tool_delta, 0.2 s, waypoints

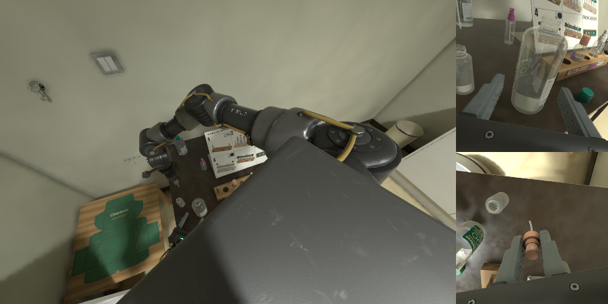R -267 700 330, 0 100 0, -64 -1 77, 22. L -165 788 171, 29 22 93, 95 0 -30, 70. Base. Head -44 54. Camera 864, 0 81 58, 100 0 0

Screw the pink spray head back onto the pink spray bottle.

R521467496501500456491 L493466492500501500483 B500500500 E501500
